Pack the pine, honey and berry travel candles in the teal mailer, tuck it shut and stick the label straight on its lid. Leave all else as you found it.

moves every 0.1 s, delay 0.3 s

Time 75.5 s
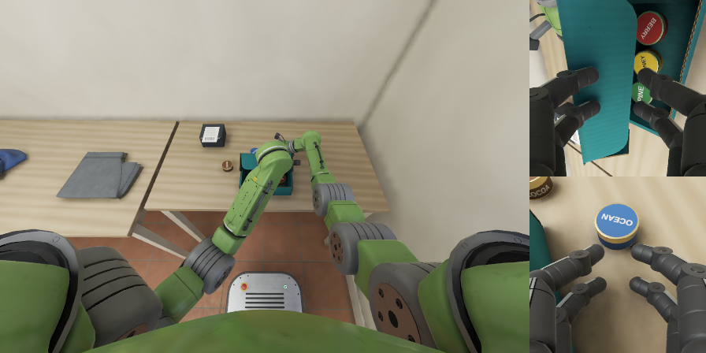C557 R507676403429564528537500593024t519480647i518520646m482520646r482480647e554619310 L511640358500582557500557418035t519526647i518474647m482475646r482525646e471625267 E500556

L500520494506500500500i500498500
L500517491510500500500
L499514489510500500500m500498500
Rr500499499 L499512489508500500500i500498500m500499500
L499509491505500500500i500498501
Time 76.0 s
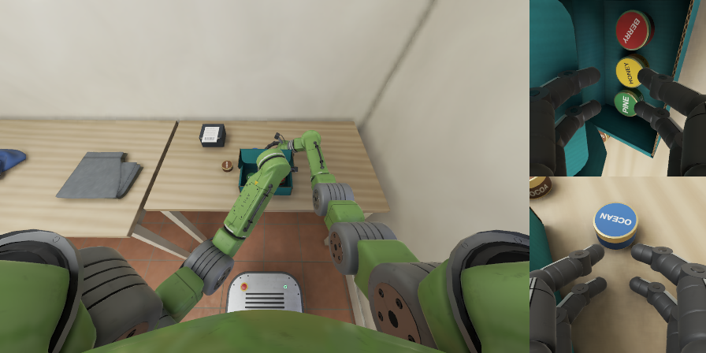C557 R507676403429564528537500593024t519480647i518520646m482520646r482480647e554618309 L510653357500585553500553415034t519526647i518475646m482475646r482526646e470627266 E500556

L500506494
Rr500498500
L500500498i500501500
hold
Rr500498501
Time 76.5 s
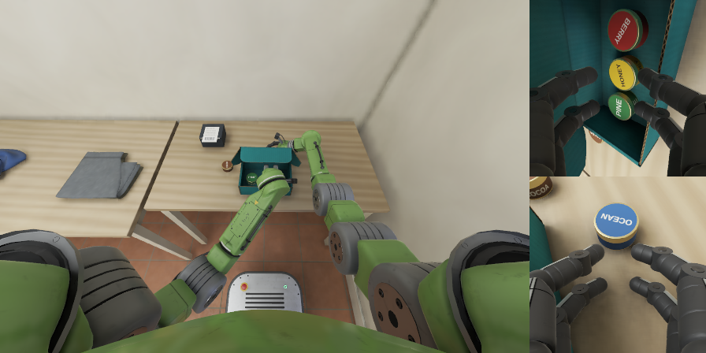C557 R507676403429564528537500593024t519480647i518520646m482520646r482481646e554618310 L510658354500579562500562421037t519526647i518473647m482474647r482526646e465633257 E500556

hold
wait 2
L499499498
hold
Rr500501500
hold
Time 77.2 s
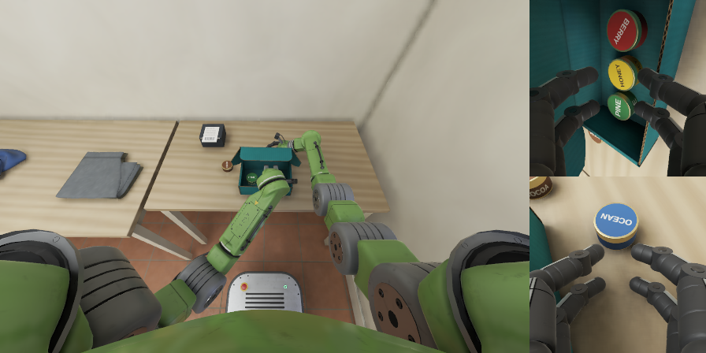C557 R507676403429564528537500593024t519480647i518520646m482520646r482479647e554618310 L510658354500579561500561421036t519526647i518474647m482474647r482526646e465633257 E500556

hold
R503494503498500499500t500506500i500495500m500496501r500505500e501495507 L501495495498500500500t500494499i500506499m500505500r500495500
R508489507496499498500r500505500e503484517 L503489490496500501500
R516481511494497497500t500506500i500495500m500496500r500505500 L506481483494501502500t500494500i500506500m500505500r500495500
R523474510493496497500t500505500i500495500m500494500r500506500 L507475478491501502500t500496500i500505500m500505500r500495500
R531468502494494497500i500495500m500494500r500506500 L501473477489501500500t500496500i500504500m500505500r500495500
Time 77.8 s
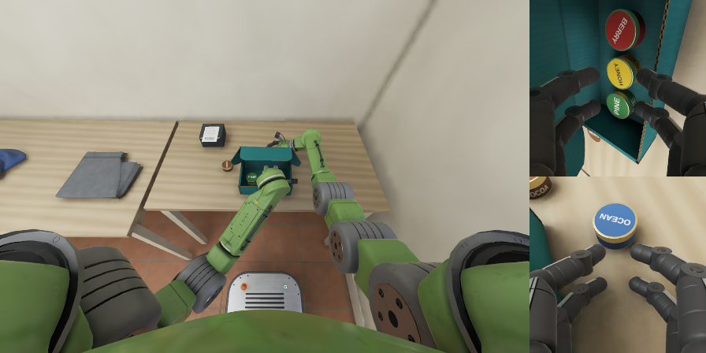C557 R508674404429565527537501593019t519483647i518518647m482518647r482482647e554617310 L511656352500580560500560420031t519523647i518476647m482476647r482524647e465632257 E500556

R537467490496493497500i500495500m500495500 L491475480489502497500t500495500i500505500m500505500r500495500
R539467481499492497500t500505498i500495498m500495498r500506498 L474481487488502492500t500495500i500505500m500505500r500495500
R538468475501491498500t500501500i500498500m500499500r500501500 L458486494488502488500t500495500i500505500m500505500r500495500
R534473471502491500500 L448490500488502484500t500496500i500505500m500505500r500495500
R529479468502490502500t500498501 L444493502488502483500t500499500i500501500m500501500r500499500
